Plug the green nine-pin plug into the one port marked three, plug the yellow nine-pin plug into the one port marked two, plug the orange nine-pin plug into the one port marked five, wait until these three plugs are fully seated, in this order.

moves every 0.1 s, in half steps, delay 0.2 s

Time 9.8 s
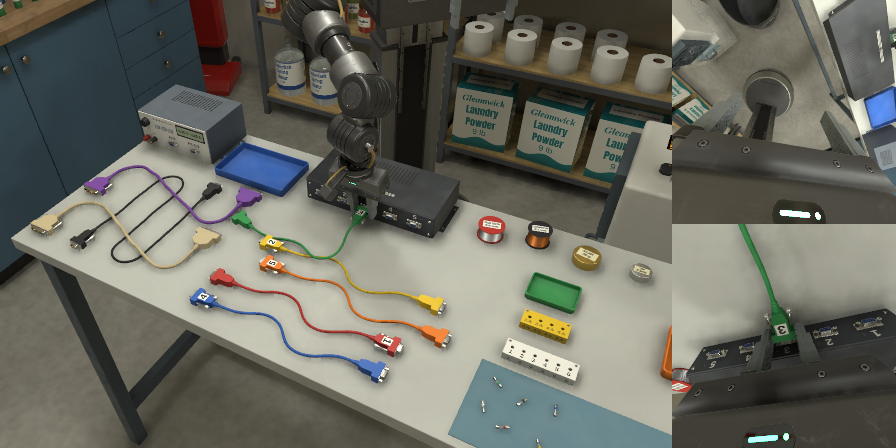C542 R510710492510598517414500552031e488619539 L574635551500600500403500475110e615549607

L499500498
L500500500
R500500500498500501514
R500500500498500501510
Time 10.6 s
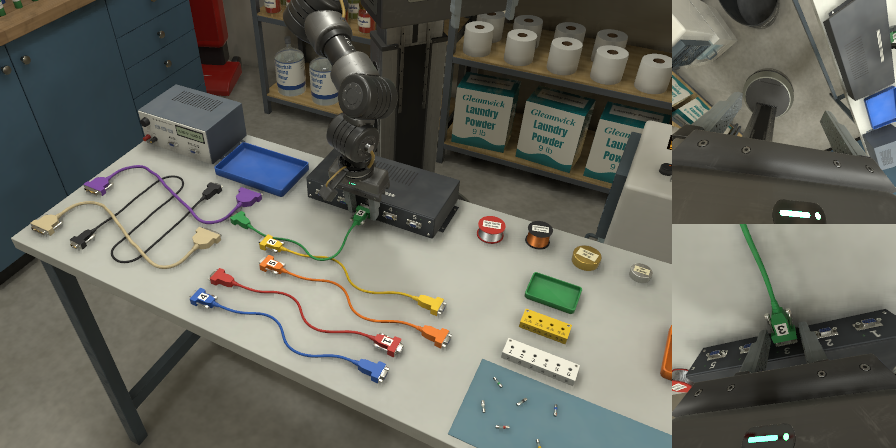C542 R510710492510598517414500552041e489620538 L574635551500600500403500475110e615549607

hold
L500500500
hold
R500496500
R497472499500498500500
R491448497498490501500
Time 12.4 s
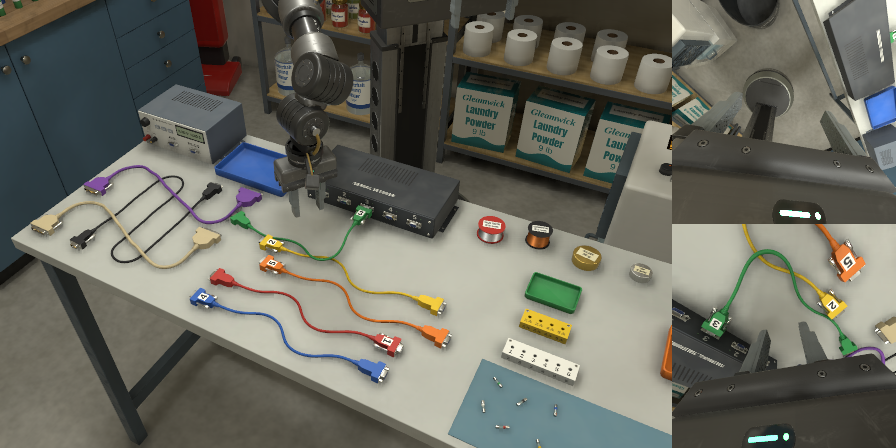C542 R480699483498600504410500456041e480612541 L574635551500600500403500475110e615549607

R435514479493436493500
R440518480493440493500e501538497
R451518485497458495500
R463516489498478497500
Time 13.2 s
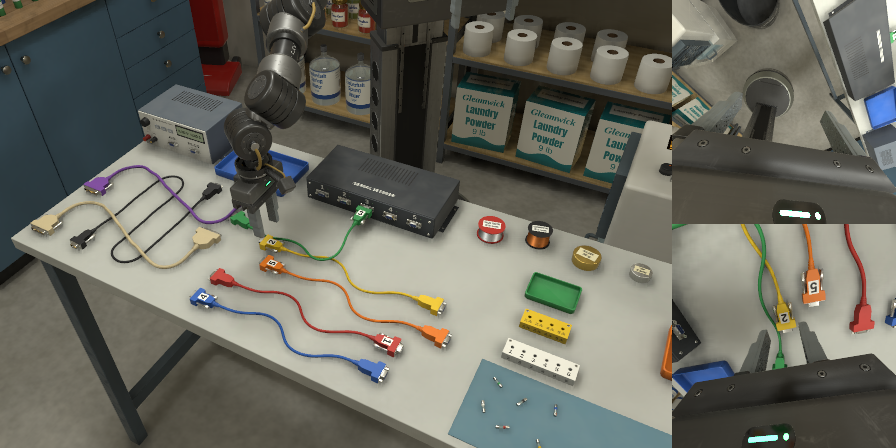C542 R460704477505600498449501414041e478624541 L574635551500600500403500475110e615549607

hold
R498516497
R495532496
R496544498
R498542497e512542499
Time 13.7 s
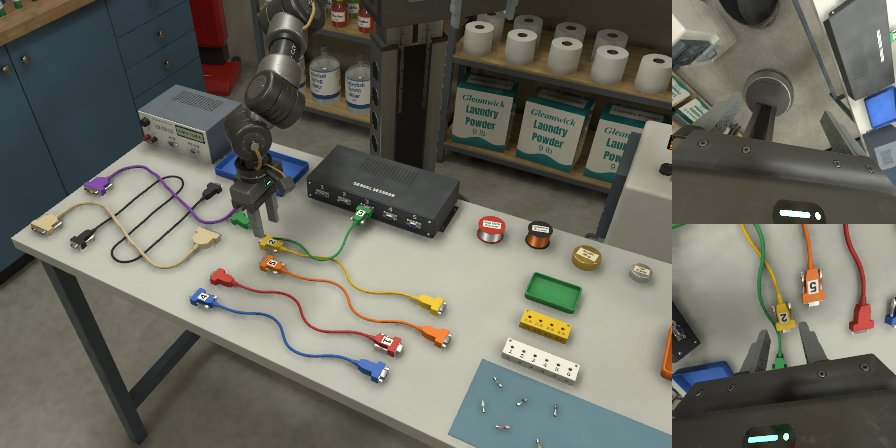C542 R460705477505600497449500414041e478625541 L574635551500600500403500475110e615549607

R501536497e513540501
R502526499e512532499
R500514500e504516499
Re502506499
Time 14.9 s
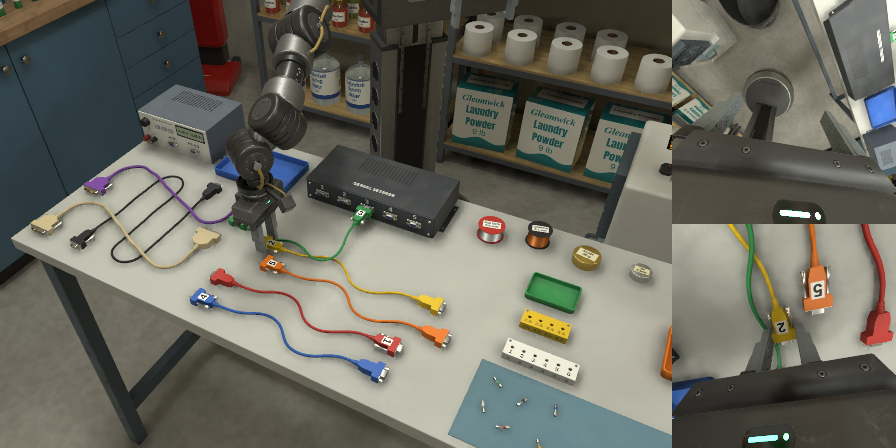C542 R460714476504600497449500414031e481634541 L574635551500600500403500475110e615550607

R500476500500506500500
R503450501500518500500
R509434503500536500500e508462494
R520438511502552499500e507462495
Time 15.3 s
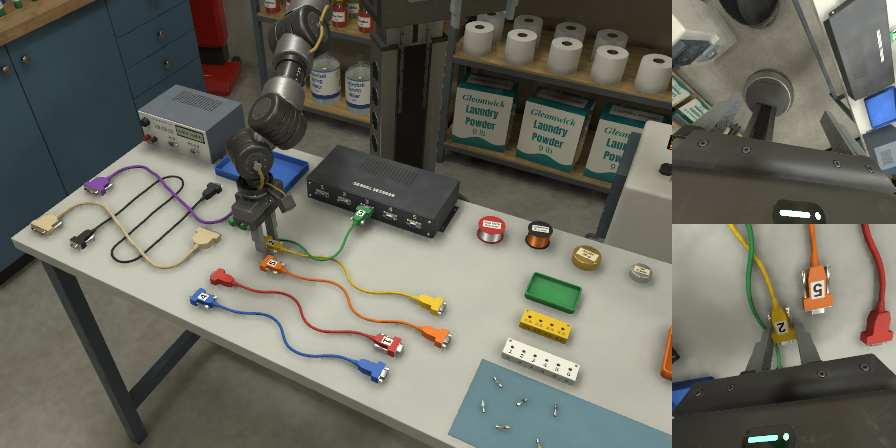C542 R459714476504600497448500414031e481633541 L574635551500600500403500475110e615550607

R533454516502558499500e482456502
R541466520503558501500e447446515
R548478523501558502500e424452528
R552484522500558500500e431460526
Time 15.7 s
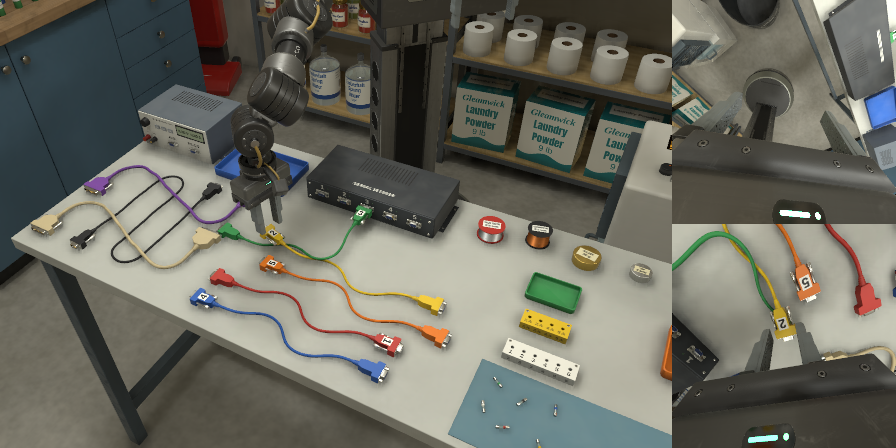C542 R463702477504600495425500434033e480625540 L574635551500600500403500475110e615549606

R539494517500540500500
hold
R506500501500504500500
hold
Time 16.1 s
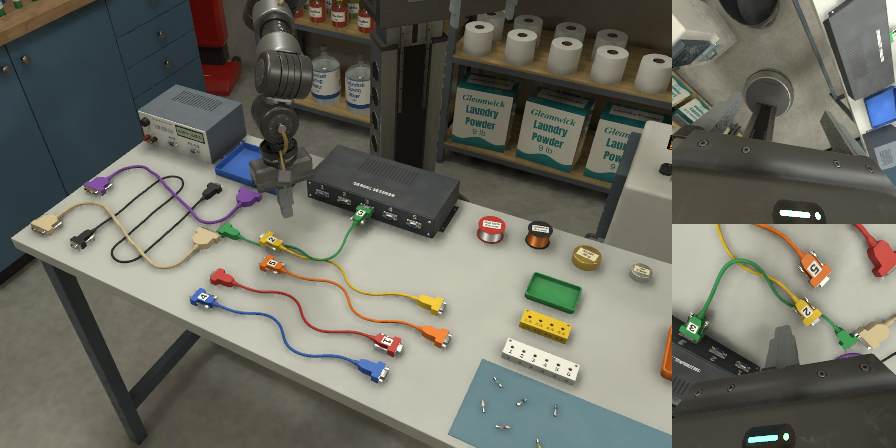C542 R471699481502600495407500464000e468618544 L573635551500600500403500475110e615549607

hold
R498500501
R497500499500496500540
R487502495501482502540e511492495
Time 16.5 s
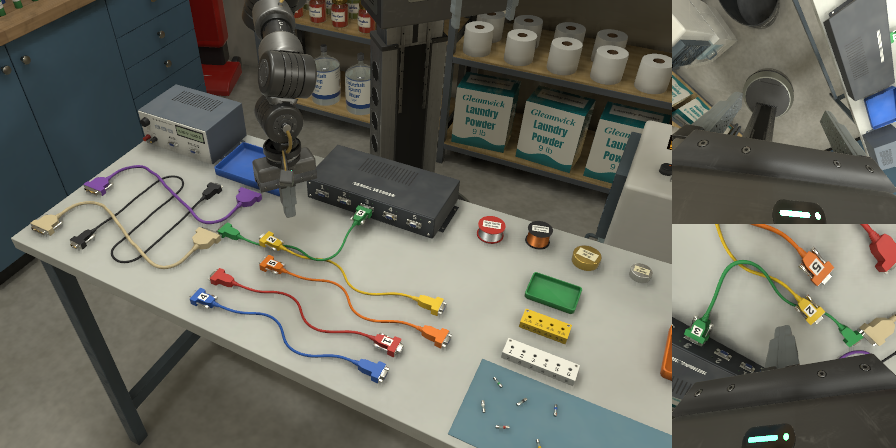C542 R472699481502600495406500466000e468618545 L574635551500600500403500475110e615549606

R476504490503466501540
R468504488503458501540
R466506489503456501500
R466508489501458502500
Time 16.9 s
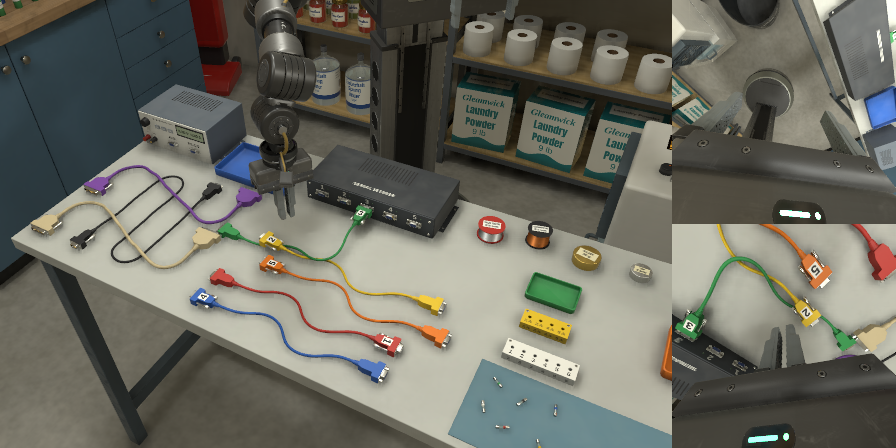C542 R470700481502600496410500456015e470617544 L574635551500600500403500475110e615549607

R469512490501458502500
R473516489501458502500
R478526493501462502500
R485544496501476502500
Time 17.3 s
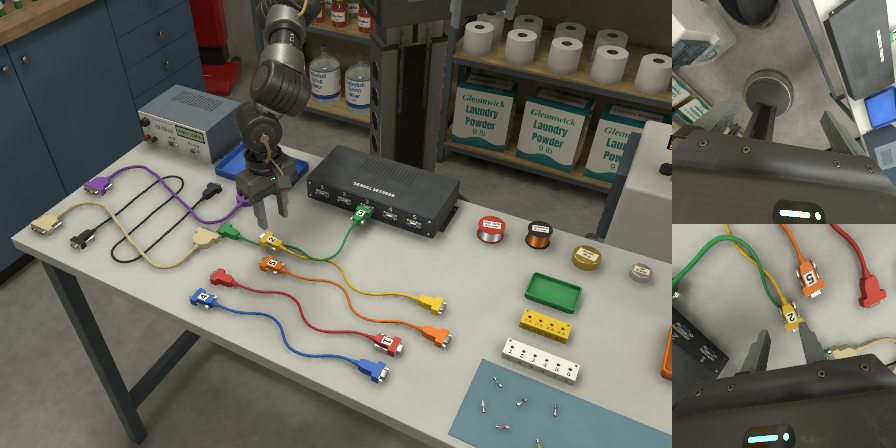C542 R463701479502600498427500432040e477620541 L574635551500600500403500475110e615549606

R493556497501488502500
R499554498
R502540499
R500520500
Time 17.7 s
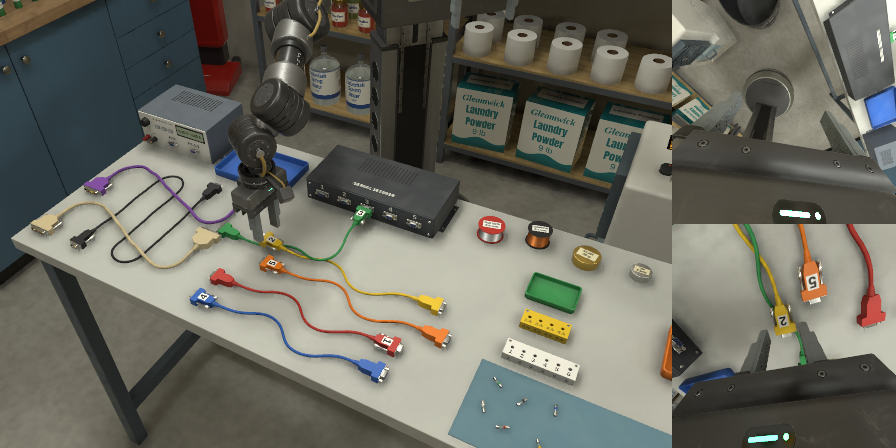C542 R460709478502600499441501419040e480628540 L574635551500600500403500475110e615549606

hold
hold
R500500500498500501460
hold
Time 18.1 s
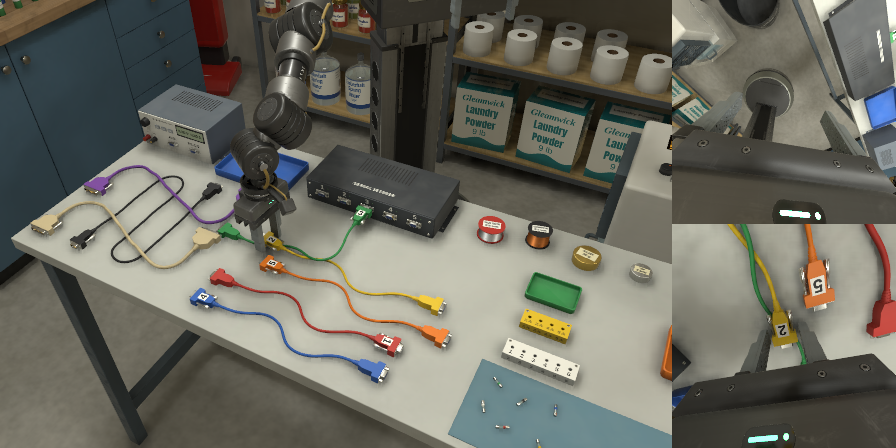C542 R460714477501600500441500419040e481632540 L574635551500600500403500475110e615549606

hold
hold
hold
hold
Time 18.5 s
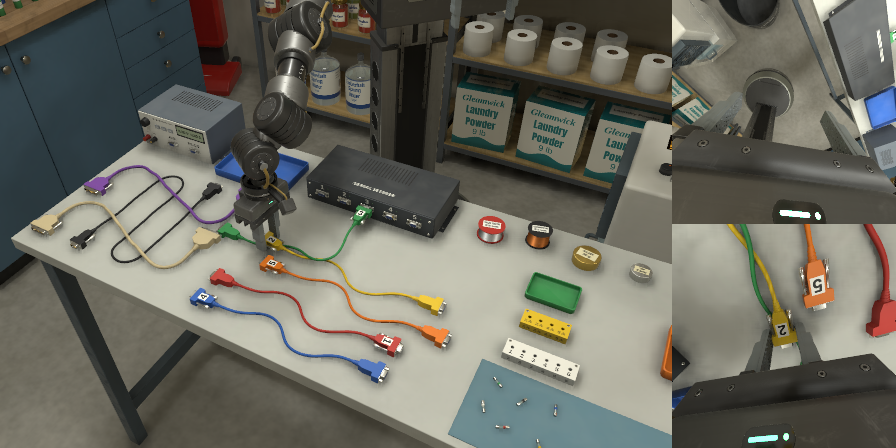C542 R460714477501600499441500419032e481632540 L574635551500600500403500475110e615549606

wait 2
R501476502499506498500
R503452501499514498500
R507438503499530498500e496460501
R515442507500544500500
R528454512497552499500e468456510
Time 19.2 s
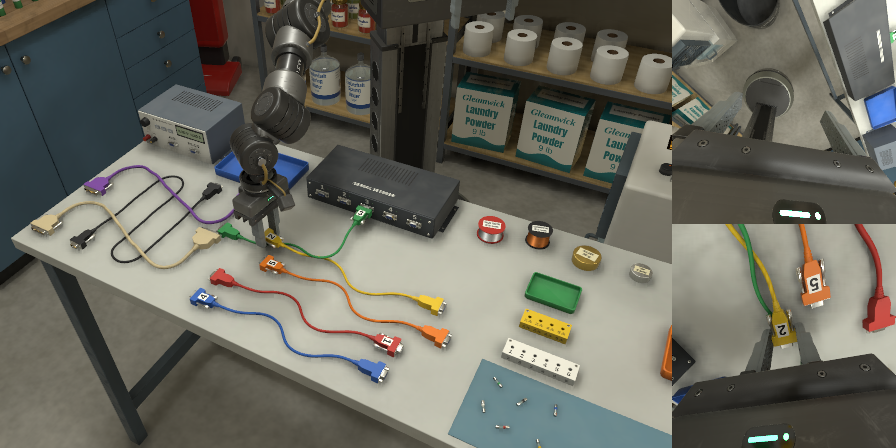C542 R460710477502600498438499422031e480628540 L574635551500600500403500475110e615549606

R537464516497552499500e443452515
R545476520497552499500e435462523
R548488520497552499500e446476520
R552496520496552501500e461486517
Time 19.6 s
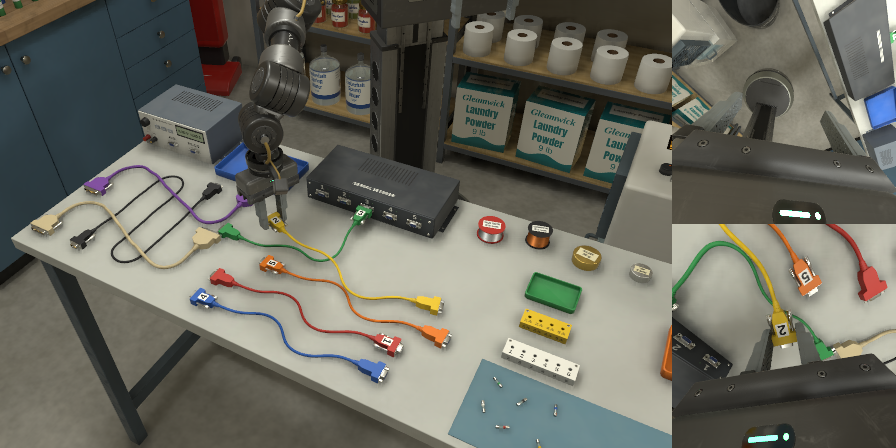C542 R465701479501600496417499445031e474620542 L574635551500600500403500475110e615549606

R554500521496552501500e473484514
R554502521497554499500e484488509 Le500500500
R550504524497552499500e497488502
R551504521497554499500e500492500
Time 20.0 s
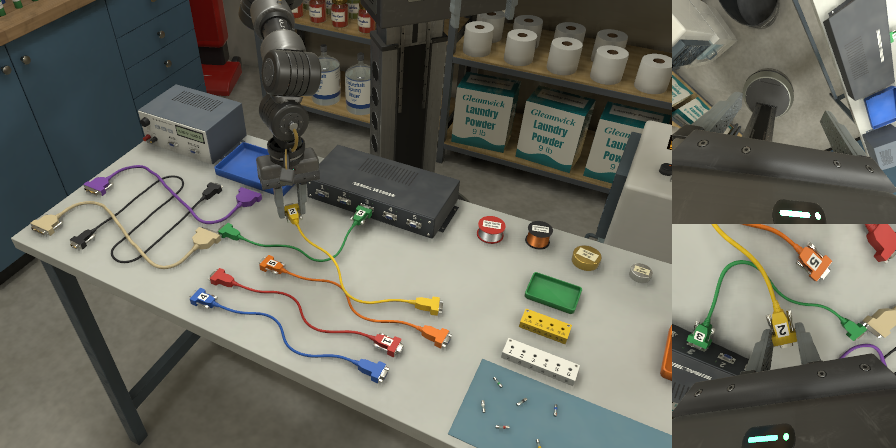C542 R474700483499600493403497477031e466616545 L574635551500600500403500475110e615549607

R552510522498552501500e508494497
R549512522498552501500e515494494
R546518524499552503500
R539528524498554504500
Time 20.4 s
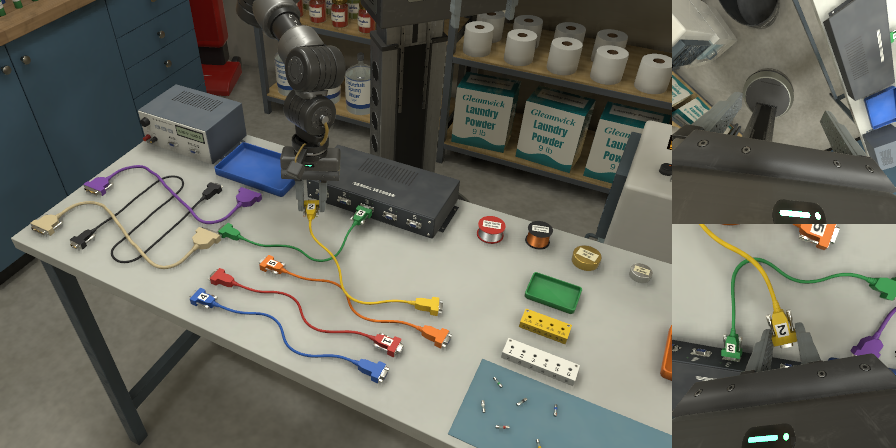C542 R484701487496600493401497512031e465615546 L574635551500600500403500475110e615549606

R535534522497550502500e516514491
R522538519498534501500e513510494
R514530513500516500500
R506520508
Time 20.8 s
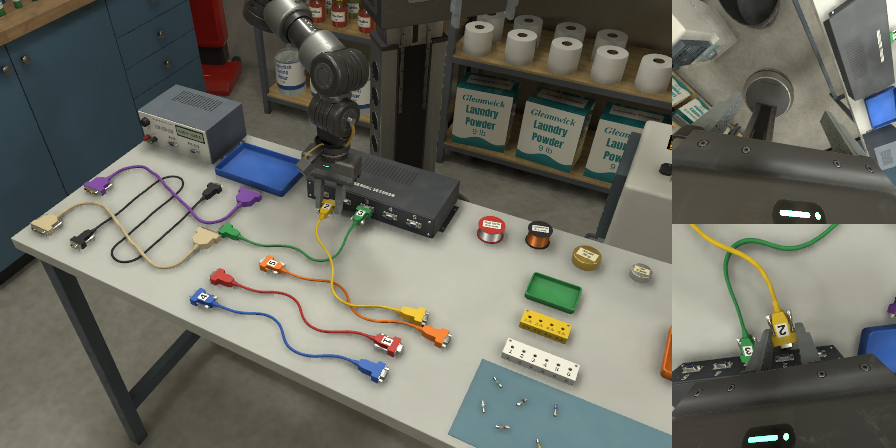C542 R492706491492599494411495545031e469616544 L574635551500600500403500475110e615550607

hold
hold
hold
hold
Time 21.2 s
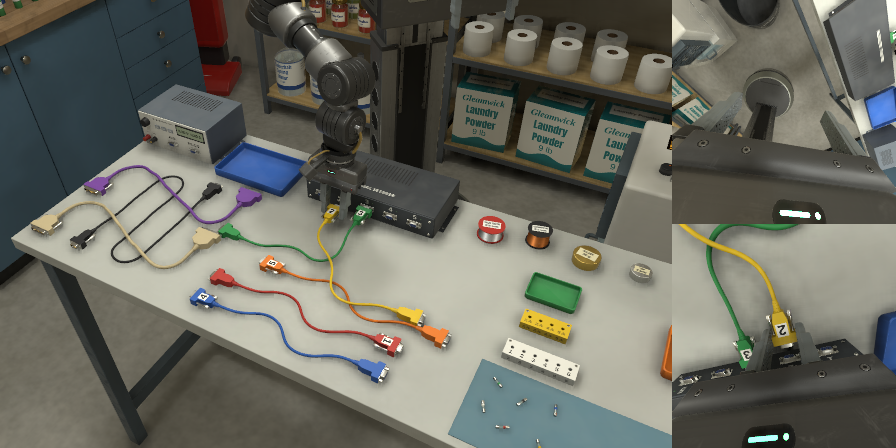C542 R494710493491599495414495552031e470618544 L574635551500600500403500475110e615550607

R505502507498502501500
R509504513
R512504518
R512502518
R509500516
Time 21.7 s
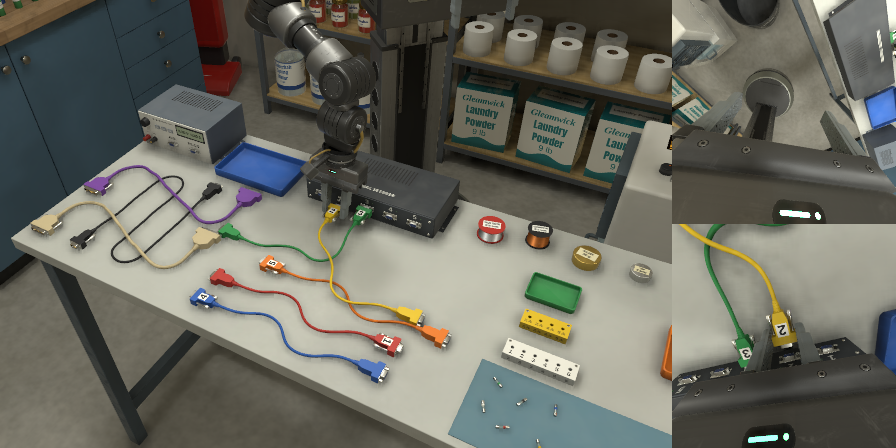C542 R495711494491599494415495552031e469618544 L574635551500600500403500475110e615550607

R507500514
R507500514
R510502518
R513502523
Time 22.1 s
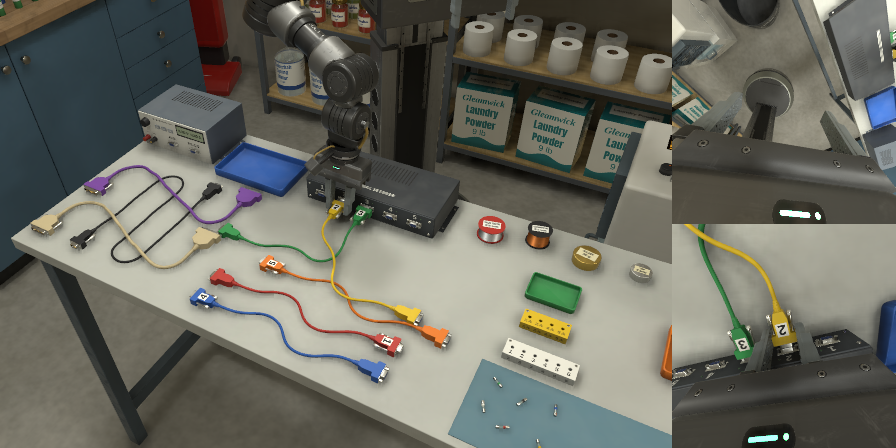C542 R497711497491599494415495552031e468618544 L574635551500600500403500475110e615550607

R515502526
R515502526
R511502519
R507502510
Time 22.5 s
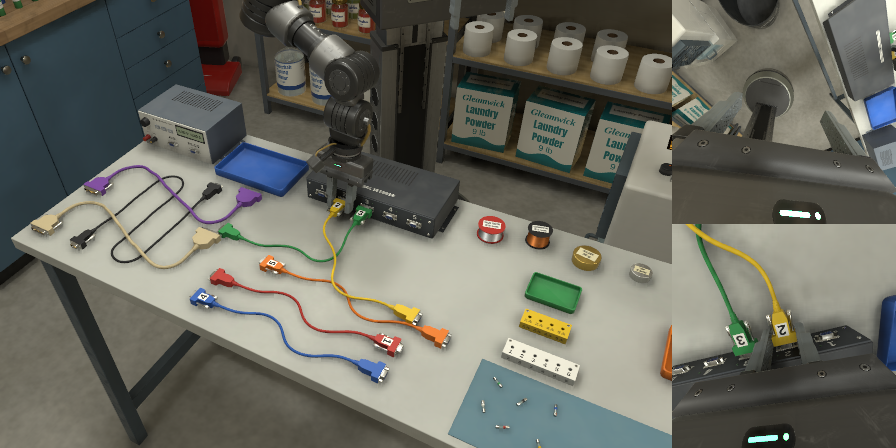C542 R497711498490599492415496553031e467617545 L573635551500600500403500475110e615550606

R500502500
R499502498
R499502498502500499500
hold
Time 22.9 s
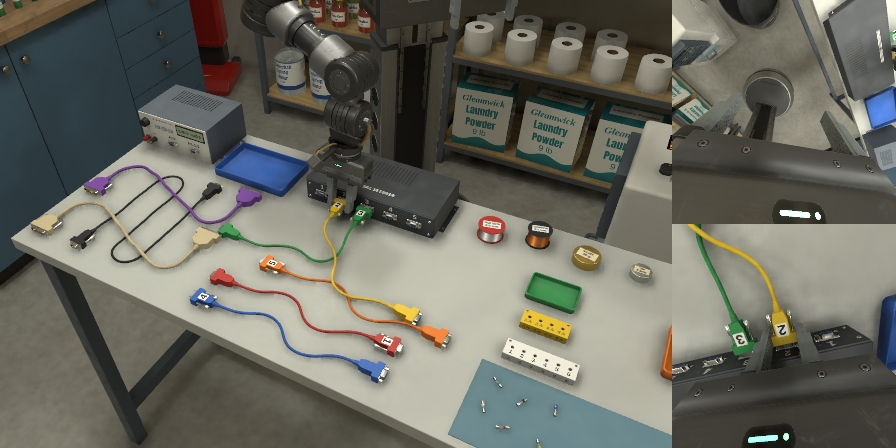C542 R497711498491599493415495552031e468618545 L574635551500600500403500475110e615550607

hold
hold
R500502500500500500515
R500502500500500500510
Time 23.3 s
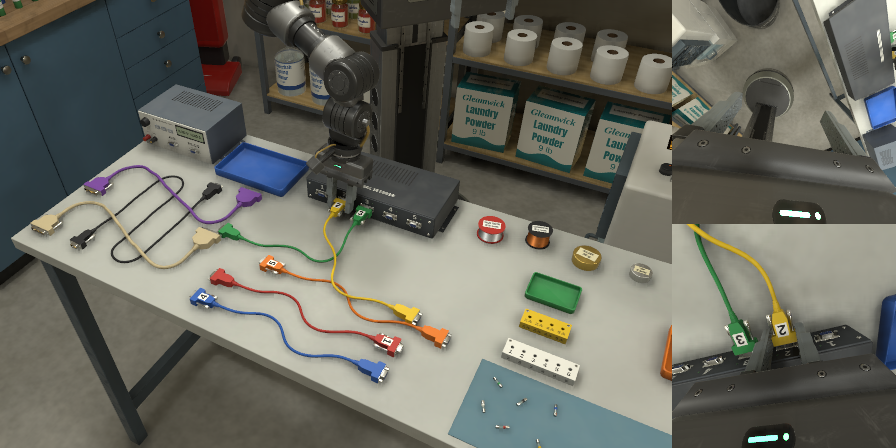C542 R497711498491599494415495552031e468618545 L574635551500600500403500475110e615550607

hold
hold
hold
hold
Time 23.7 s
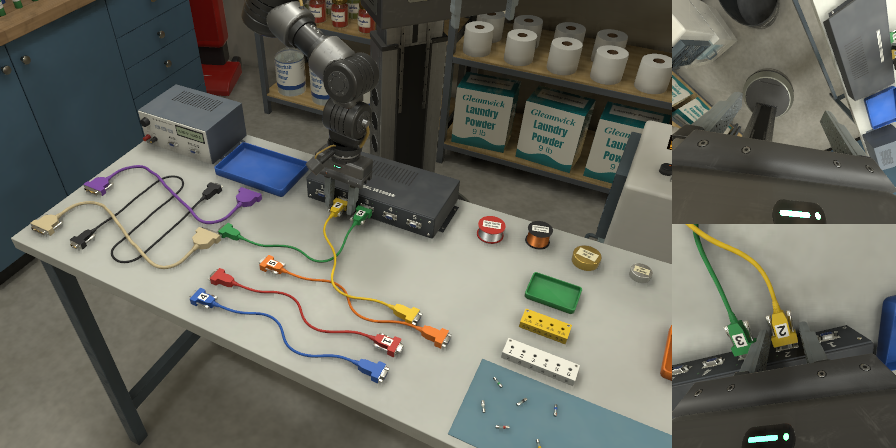C542 R497711498491599494415495552041e468618545 L574635551500600500403500475110e615550607

hold
hold
R499472498498498501500
R494448495498492501500
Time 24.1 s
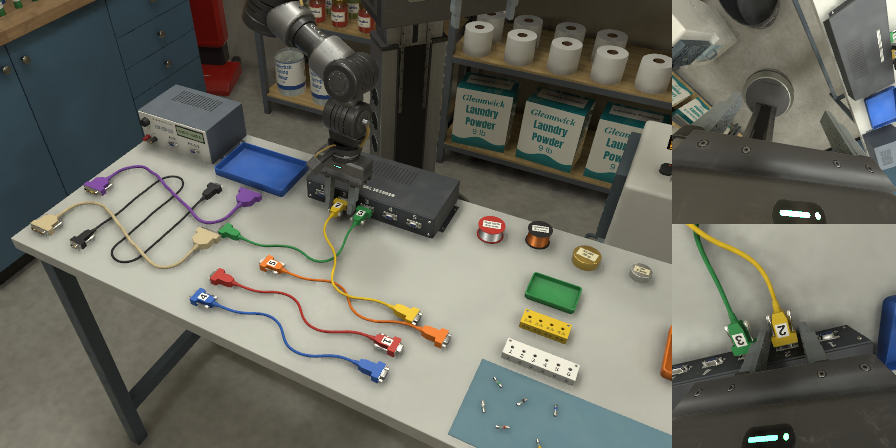C542 R497711498491599494415495552041e468618545 L574635551500600500403500475110e615550607

R482438481492474503500
R466450468488456504500
R454470454485444503500
R445488445485440503500
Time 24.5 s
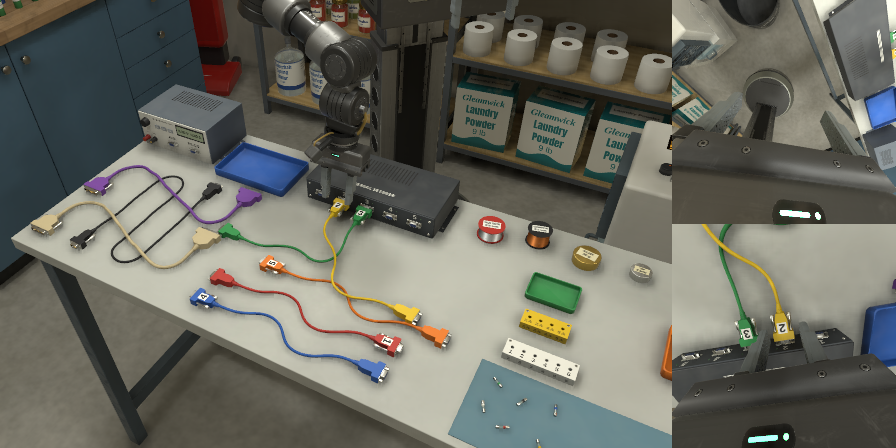C542 R495702496491599490410496543041e466613546 L574635551500600500403500475110e615550607

R443498442484440501500
R444498444483440500500e457498525
R446496447482440498500
R449496448482440495500
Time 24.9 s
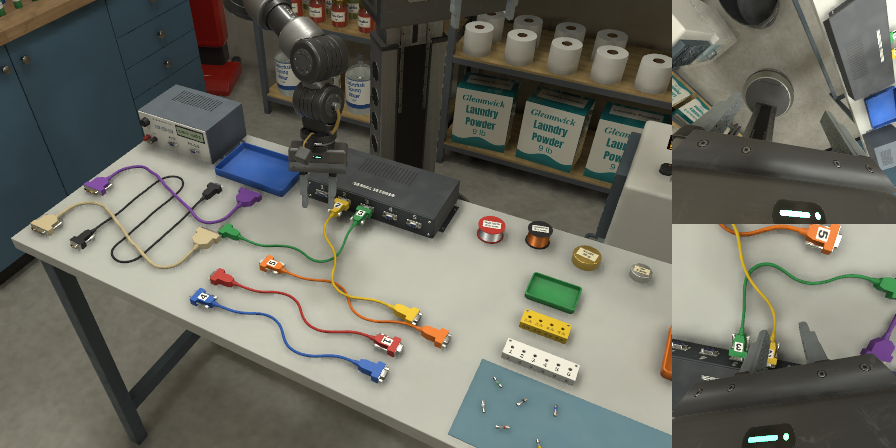C542 R485700486496597477400497505041e459611550 L574635551500600500403500475110e615550607

R449496448483440493500
R450500445484440491500
R449502448486440490500
R452508448486440490500
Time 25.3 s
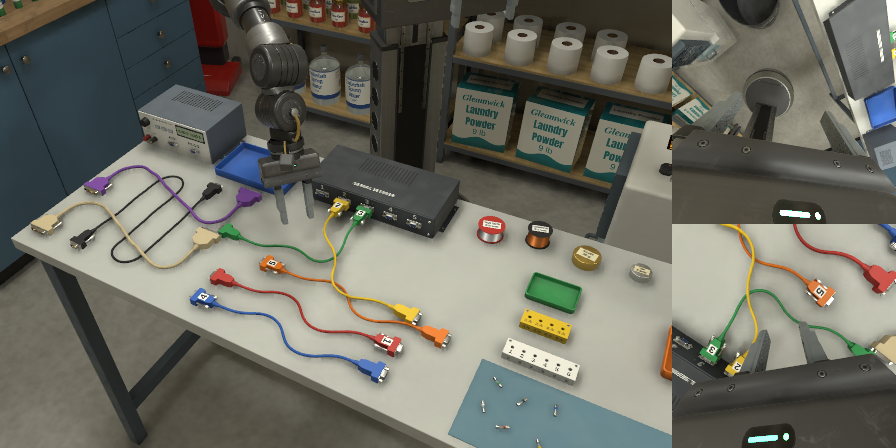C542 R475699475511594468406499465041e452613554 L574635551500600500403500475110e615550607

R455512453488444489500
R459516458488450489500
R466516468493466493500
R474514477
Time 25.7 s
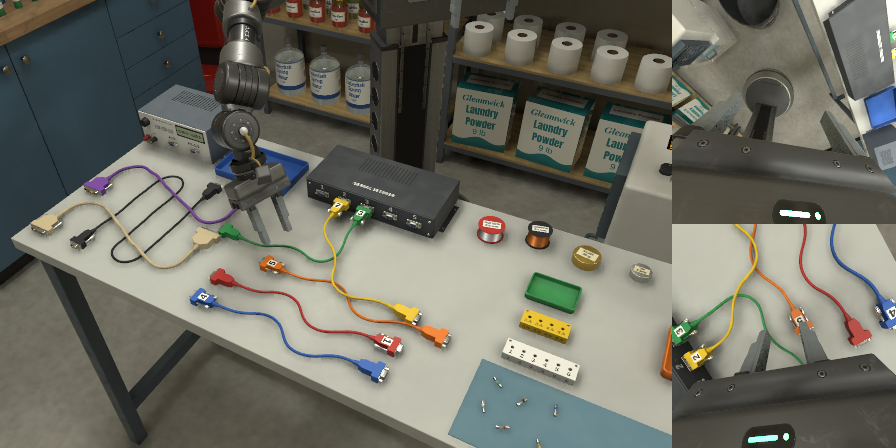C542 R465701466530590468426500432041e454618551 L574635551500600500403500475110e615550607

R488508486e536536485
Re517518493
R500498500497500499500
hold
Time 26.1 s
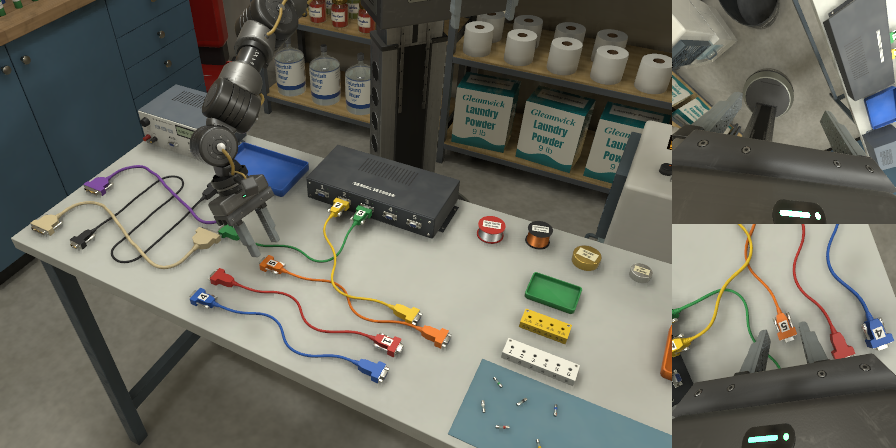C542 R461703462535588470434500425041e464629546 L574635551500600500403500475110e615549607

R498500501500500500500
R500500500
hold
hold
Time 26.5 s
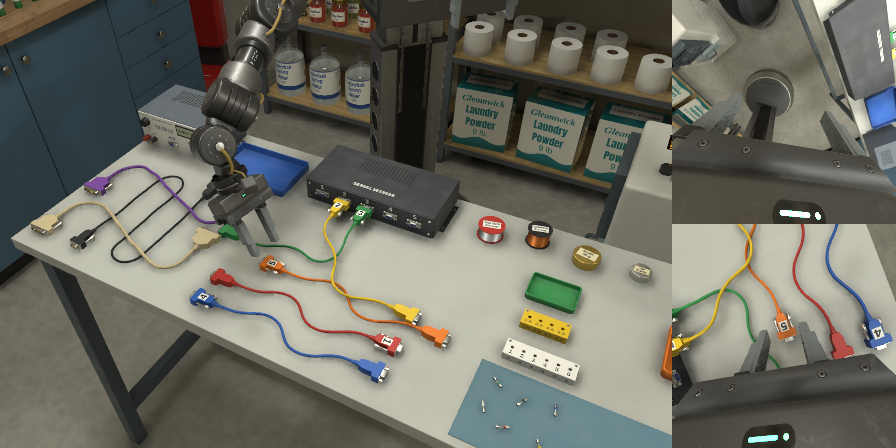C542 R461703462536588469434500425041e464629546 L574635551500600500403500475110e615549606

hold
R500516500
R502536499
R503548501500498500500
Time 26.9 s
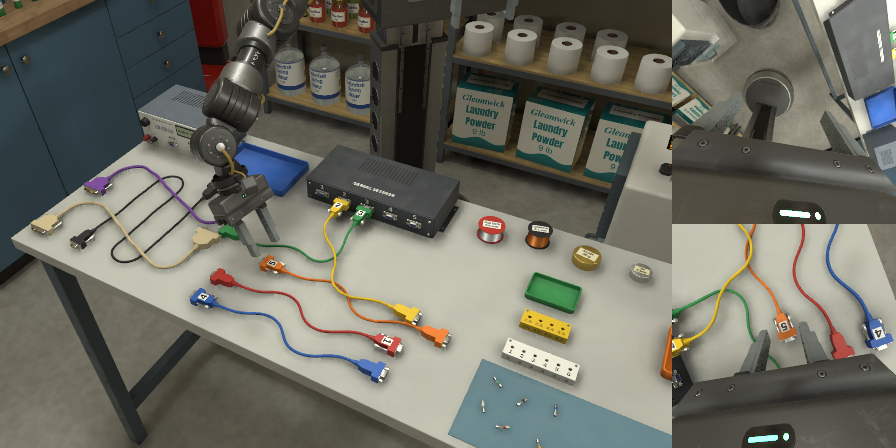C542 R461703462535588469434500425041e465629546 L574635551500600500403500475110e615549606

R503546501
R500538500
R500528500
R501514502
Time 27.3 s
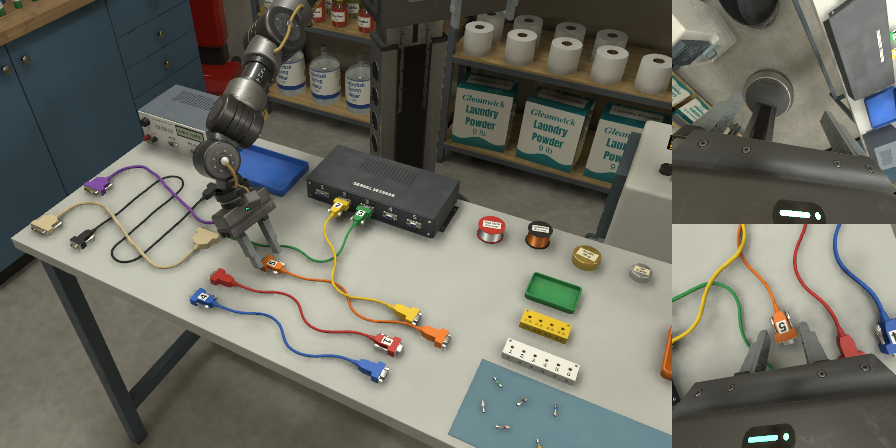C542 R461712462536588470435500424041e467636545 L574635551500600500403500475110e615549606

hold
R500500500
R500500500500500500492
hold
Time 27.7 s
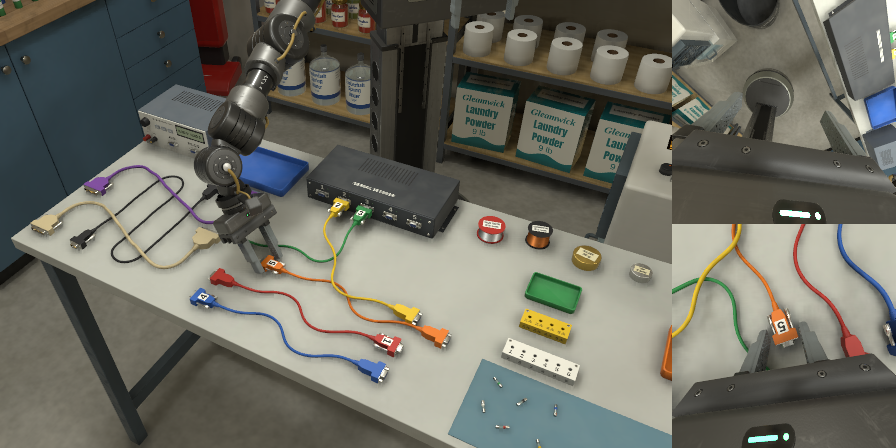C542 R461714462536588469435500424041e469640546 L574635551500600500403500475110e615549606

hold
R500500500500500500497
hold
hold
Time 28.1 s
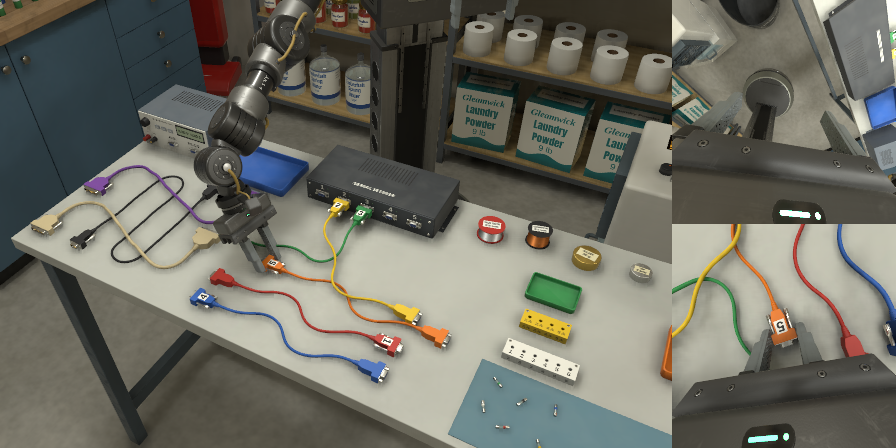C542 R461714462536588470435500424033e469641545 L574635551500600500403500475110e615549606

R501500502
R506500508503502505500
R512500518508502509500
R520500525513500515500e504460492
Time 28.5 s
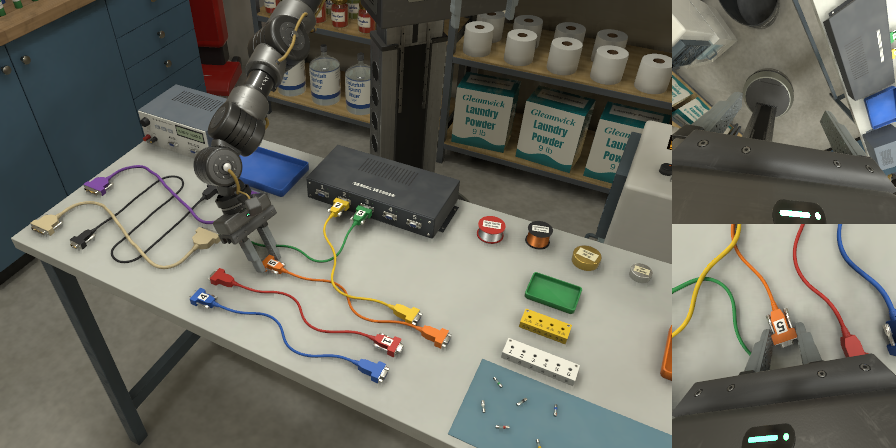C542 R461714462536588470435500424033e469641546 L574635551500600500403500475110e615549606

R520502525516500520500e518468488
R520502525519500521500e529474485
R518502526519502521500e533480485
R518500526519502521500e540484484
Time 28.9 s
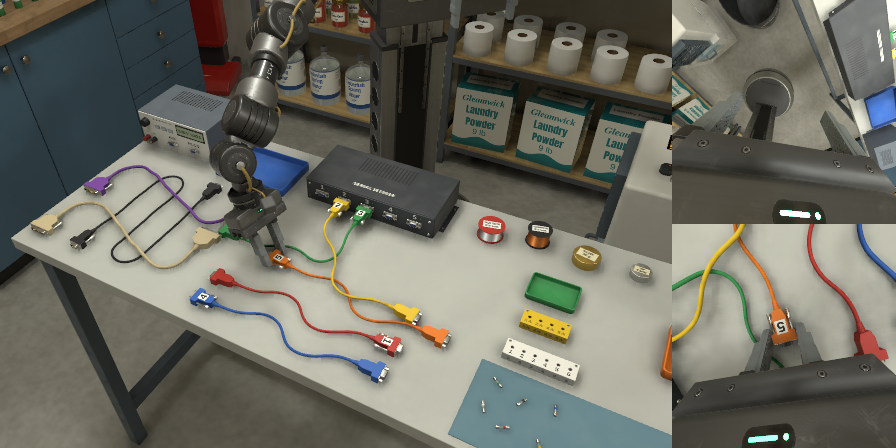C542 R465715466526594477434500425033e469634544 L574635551500600500403500475110e615549606

R520500525519500521500
R516502523516500520500
R514502520513500515500
R509500513508500509500
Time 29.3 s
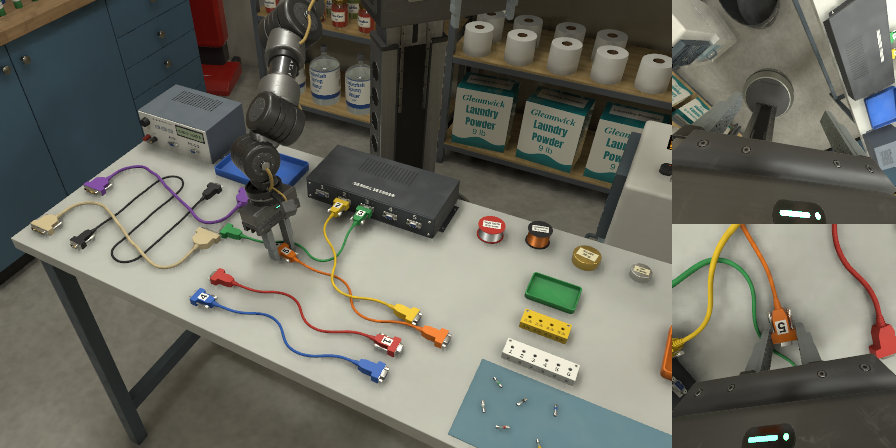C542 R468715471513599489434500425032e476630542 L574635551500600500403500475110e615549606

hold
R501500502501500502500
hold
hold
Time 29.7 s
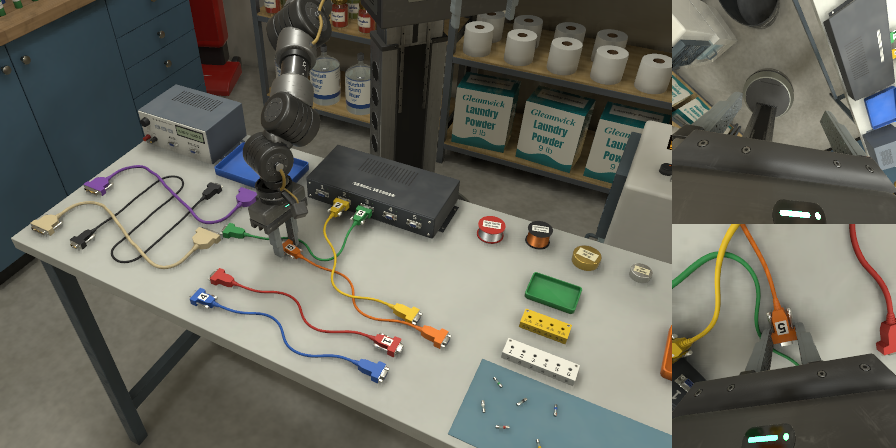C542 R469715473507600493434500425032e481630540 L574635551500600500403500475110e615549606

R501500502500500500490
R501500502500500500490
R498500501500500500490
hold
R500496500500502500500
